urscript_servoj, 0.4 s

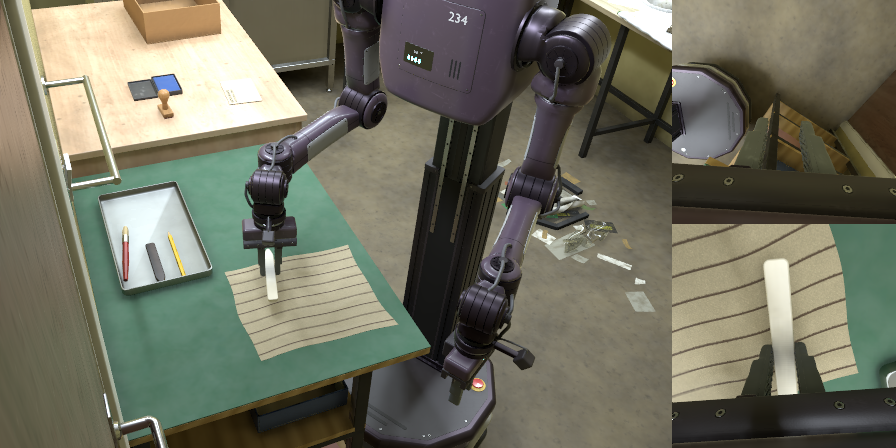R joints -13 -1 4 101 -35 -84 -15, 383 -192 60, 6 6 -100, 71 -70 0, 21. L joints -3 -1 13 97 -4 -93 -99, 428 298 90, 0 0 -100, 100 0 0, 32. Torso joints 857. Base. Camera 1205 534 1086, -64 -44 -63, -60 80 5
servoj([-0.2315, -0.0187, 0.0759, 1.7684, -0.6106, -1.4604, -0.2624]) # right
rq_move(206) # right
servoj([-0.0591, -0.0184, 0.2212, 1.6963, -0.0778, -1.6279, -1.7198]) # left
rq_move(181) # left
set_torso([0.857])
set_base([0.000, 0.000, 0.0000])

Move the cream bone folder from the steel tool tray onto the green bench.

servoj([-0.1665, 0.0721, -0.1664, 1.6453, -0.5963, -1.3787, -0.2632]) # right
rq_move(225) # right
servoj([-0.0599, -0.0185, 0.2207, 1.6975, -0.0777, -1.6280, -1.7195]) # left
set_base([0.000, 0.000, 0.0001])
